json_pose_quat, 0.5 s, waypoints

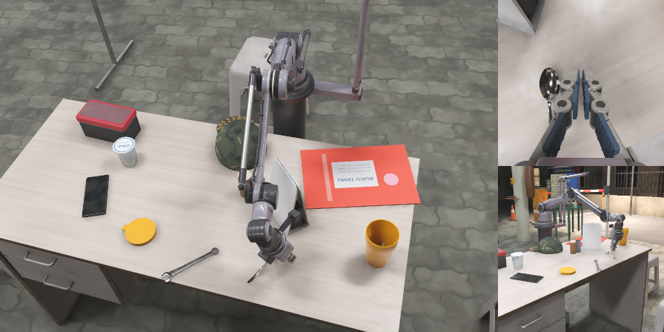R 566 144 36, -33 20 -92, 46 89 3, 3. Camera 1238 332 1228, -61 -25 -76, -29 95 -7
{"arm": {"position": [0.566, 0.144, 0.036], "rotation": [0.186, -0.227, -0.954, -0.061], "gripper": 0.003}}

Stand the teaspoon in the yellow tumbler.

{"arm": {"position": [0.568, 0.139, 0.021], "rotation": [0.185, -0.231, -0.953, -0.062], "gripper": 0.007}}
